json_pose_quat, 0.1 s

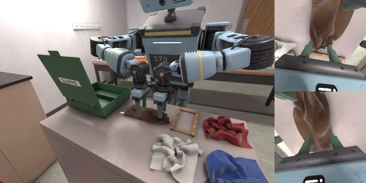R 447 -37 48, 0 0 -100, 100 0 0, 60. L 446 76 51, 0 0 -100, -100 1 0, 50. Base. Camera 946 226 420, -78 -44 -44, -47 88 -5
{"right": {"position": [0.447, -0.037, 0.048], "rotation": [0.001, 0.707, 0.707, 0.001], "gripper": 0.060}, "left": {"position": [0.446, 0.076, 0.051], "rotation": [0.000, -0.704, 0.710, 0.001], "gripper": 0.050}, "base": [0.000, 0.000, 0.000]}

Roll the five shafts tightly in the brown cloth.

{"right": {"position": [0.441, -0.044, 0.073], "gripper": 0.050}, "left": {"position": [0.438, 0.071, 0.073], "rotation": [0.001, -0.704, 0.710, 0.001], "gripper": 0.045}}
